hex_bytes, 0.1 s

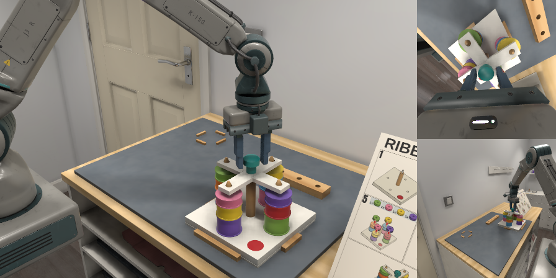R 80 423 780, 0 100 -1, 96 0 28, 44. Base. Camera 597, -1 43 90, 100 3 0

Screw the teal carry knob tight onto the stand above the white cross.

800800800800800800F58800800800
